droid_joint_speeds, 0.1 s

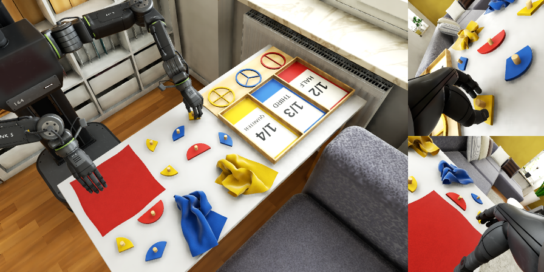R joints 111 20 -110 97 71 -67 84, 568 -17 130, 0 0 -100, 100 0 0, 81, tips 13 -10 103, 18 89 104, 3 90 105, -11 90 102, -24 88 86. L joints 109 79 -124 101 71 -40 32, 525 422 24, 0 0 -100, -100 0 0, 29, tips 13 -19 104, 20 -60 105, 5 -60 106, -8 -33 55, -18 -33 50. Torso joints 511. Base. Camera 1140 -32 926, -45 37 -81, 68 73 -5

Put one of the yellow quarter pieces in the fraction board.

[0.00, 0.00, 0.00, 0.00, 0.00, 0.00, 0.00, 0.00, 0.000, 0.000, 0.000, 0.000, 0.000, 0.000, 0.000, 0.000, 0.000, 0.000, 0.000, 0.000, 0.000, 0.000, 0.000, 0.00, 0.00, 0.00, 0.00, 0.00, 0.00, 0.00, 0.74, 0.000, -0.020, 0.000, 0.000, 0.020, 0.000, 0.000, 0.020, 0.000, 0.000, 0.000, 0.000, 0.000, 0.000, 0.000, 0.000, 0.000, 0.000, 0.00]
